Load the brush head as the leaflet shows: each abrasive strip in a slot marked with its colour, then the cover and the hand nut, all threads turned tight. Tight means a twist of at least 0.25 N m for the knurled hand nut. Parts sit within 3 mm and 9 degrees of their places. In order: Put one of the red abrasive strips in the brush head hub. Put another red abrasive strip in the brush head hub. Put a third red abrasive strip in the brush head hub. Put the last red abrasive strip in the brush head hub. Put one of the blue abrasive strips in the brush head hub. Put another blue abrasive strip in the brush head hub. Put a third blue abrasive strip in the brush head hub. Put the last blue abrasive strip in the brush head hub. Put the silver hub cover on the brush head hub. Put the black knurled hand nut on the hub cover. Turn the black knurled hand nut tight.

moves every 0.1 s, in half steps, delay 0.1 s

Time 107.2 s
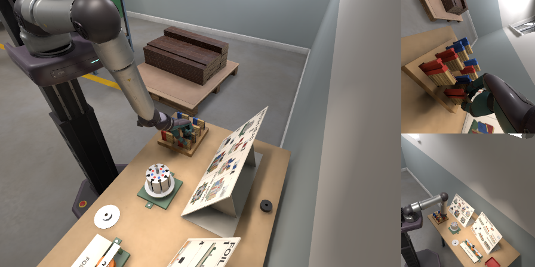C545 R489677416543588480542500591010t515533625i524557626m507558626r490540566l478539560e442545382

Rt503525491i498491496m499490496
Ri497490496m499489495r500500497l501500497
Rr500500497l501500497
Rr500500497
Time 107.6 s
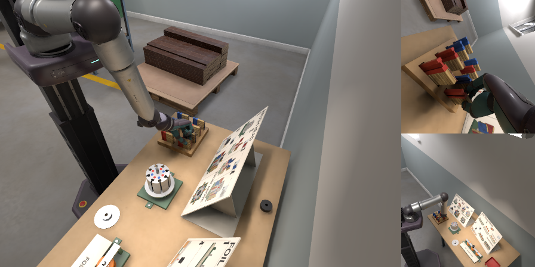C545 R489677416543588480542500591007t515536624i524557625m506557625r490540563l479539557e442545382

R498488501i498489496r500500497l500500498
R498472501r500500497l500500498
R498444501
R496412500r500501497l500501498
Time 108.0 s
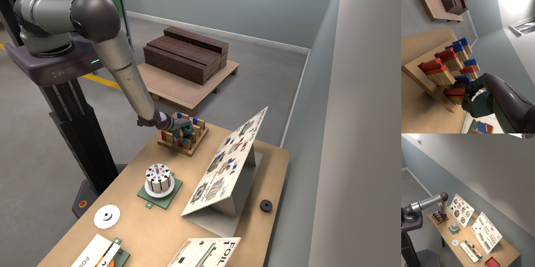C545 R489675416543588480542500591007t515536624i523558626m506557625r490540560l479539554e442543383

R495384494
R494370483
R491380455r499501499l500501499
R486406422
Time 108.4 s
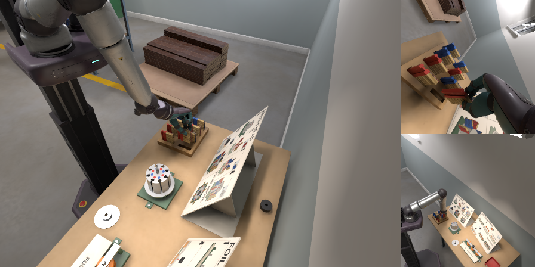C545 R489659415543588480542500591007t515536624i523558626m506557625r491541557l479540552e436528383

R482436391502502499500
R480464372r500501499l500501499
R480480363
R479490361503500501500
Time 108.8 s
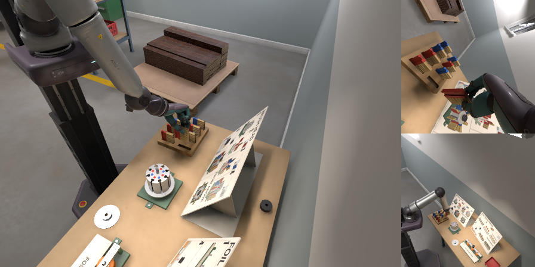C545 R487646400544588480543499590007t515536624i523558626m506557625r490541557l478541551e424517379

R479492361
R479492361502500499500
R478496368
R480500381
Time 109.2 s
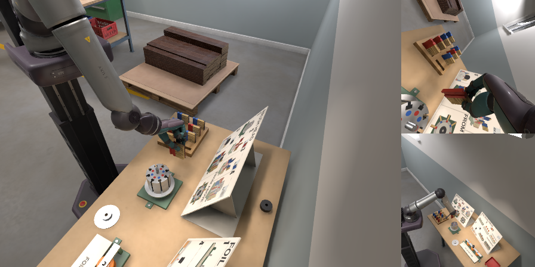C545 R484645377544588481543498590007t515536624i523558626m506557625r490542556l478542551e421517376

R483512410e493534472
R492524446
R495528476500502500500
hold
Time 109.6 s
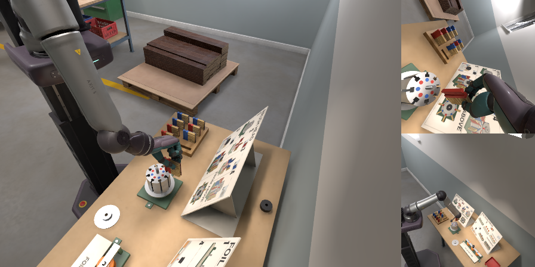C545 R482647360544588482543498590007t515536624i523558626m506557625r490542556l478542551e420524371

R498508501
hold
hold
hold
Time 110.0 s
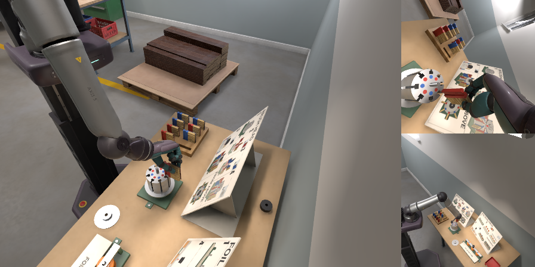C545 R482649359544588481544498590007t515536624i523558626m506557625r490542556l478542551e420525371

hold
R499498503t501522492r500501500
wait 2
R498500501500498500500
R497502499500496500500
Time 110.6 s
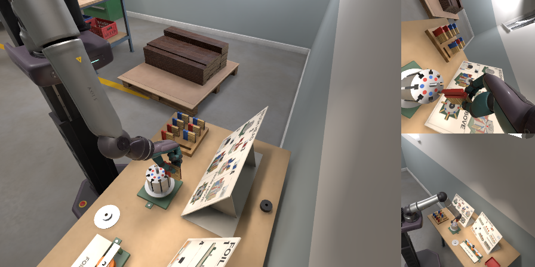C545 R482649360544588481544498590007t515536625i523558626m506557625r490543556l478542551e420524371

R495506498
R494508496499496498500
R494512496497496499500
R495512498
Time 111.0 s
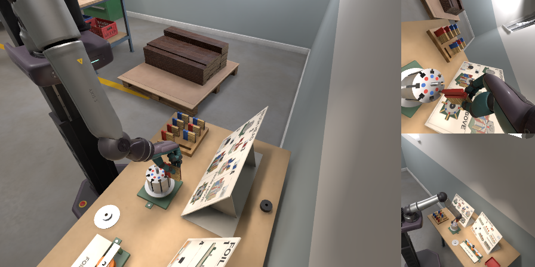C545 R482650359544588482542498591007t515536625i523558626m506557625r490543556l478542551e421526370

R496514500
R498512501
R498512501
R498508501
